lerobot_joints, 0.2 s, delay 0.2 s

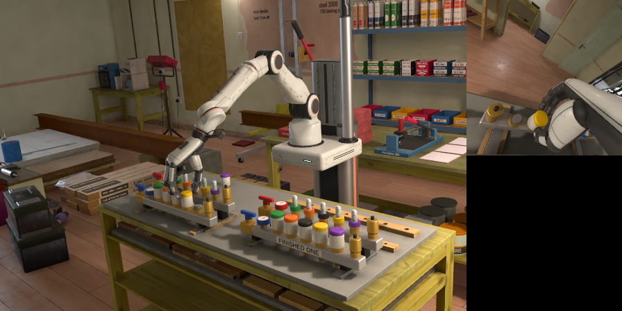R joints -8 43 72 -40 41 38, 846 73 138, 0 0 -100, 94 -34 0, 42, tips 21 35 176, 34 100 178, 9 98 178, -14 61 80, -31 59 73. Torso joints 535. Base. Camera 1916 1473 742, -66 -70 -27, -71 70 -8
{"j1.pos": -8.4, "j2.pos": 42.9, "j3.pos": 72.0, "j4.pos": -39.9, "j5.pos": 40.8, "j6.pos": 37.5, "grip.pos": 31, "thumb_x.pos": 20.9, "thumb_y.pos": 35.5, "thumb_z.pos": 175.9, "index_x.pos": 33.6, "index_y.pos": 100.3, "index_z.pos": 178.1, "middle_x.pos": 8.8, "middle_y.pos": 98.2, "middle_z.pos": 177.9, "ring_x.pos": -14.0, "ring_y.pos": 60.6, "ring_z.pos": 80.3, "little_x.pos": -31.1, "little_y.pos": 58.6, "little_z.pos": 73.3, "t1.pos": 535.4, "forward.pos": 0.0, "left.pos": 0.0, "turn_left.pos": 0.0}

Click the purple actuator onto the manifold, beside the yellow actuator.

{"j1.pos": -8.3, "j2.pos": 33.6, "j3.pos": 78.2, "j4.pos": -43.1, "j5.pos": 47.1, "j6.pos": 39.7, "grip.pos": 35, "thumb_x.pos": 20.9, "thumb_y.pos": 32.5, "thumb_z.pos": 176.9, "index_x.pos": 33.6, "index_y.pos": 101.3, "index_z.pos": 178.1, "middle_x.pos": 8.8, "middle_y.pos": 101.2, "middle_z.pos": 177.9, "ring_x.pos": -13.9, "ring_y.pos": 58.2, "ring_z.pos": 89.5, "little_x.pos": -30.1, "little_y.pos": 56.6, "little_z.pos": 81.4, "t1.pos": 535.4, "forward.pos": 0.0, "left.pos": 0.2, "turn_left.pos": 0.0}
